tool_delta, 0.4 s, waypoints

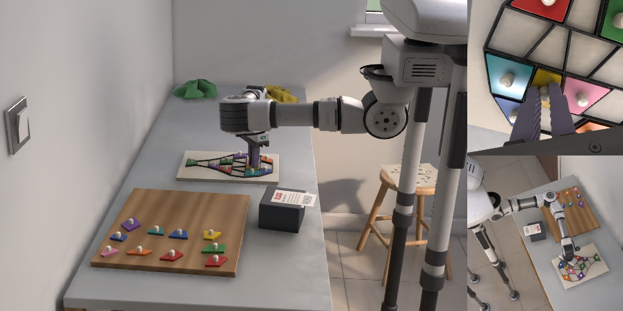R 77 818 1926, 0 100 0, -45 0 89, 11. Base. Camera 851, 1 38 92, 100 -2 0

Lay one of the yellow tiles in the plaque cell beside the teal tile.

R500500501500500500515 B499500500
